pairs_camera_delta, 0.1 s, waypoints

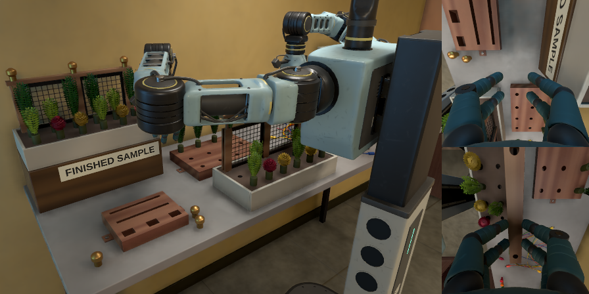R 229 -167 1107, 1 91 41, -60 -33 73, 17, tips 19 -17 130, 19 17 130, -19 17 130, -19 -17 130. L -161 -36 982, 1 91 41, -58 -33 74, 38, tips 19 27 131, 19 -27 131, -19 -27 131, -19 27 131. Base. Camera 552, 0 -91 -41

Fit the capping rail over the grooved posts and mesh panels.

R: position x=+0 y=+8 z=+4 rotation rx=+0.1 ry=+0.0 rz=+0.1 grip=-15 thumb thumb_x=+0 thumb_y=+15 thumb_z=-6 index index_x=+0 index_y=-22 index_z=-10 middle middle_x=+0 middle_y=-23 middle_z=-10 ring ring_x=+0 ring_y=+23 ring_z=-10 | L: position x=+1 y=+0 z=+0 grip=+1 thumb thumb_x=+0 thumb_y=+1 thumb_z=-1 index index_x=+0 index_y=+0 index_z=+0 middle middle_x=+0 middle_y=+0 middle_z=-1 ring ring_x=+0 ring_y=-1 ring_z=+0 | base forward=+0 left=+0 turn_left=+0.0
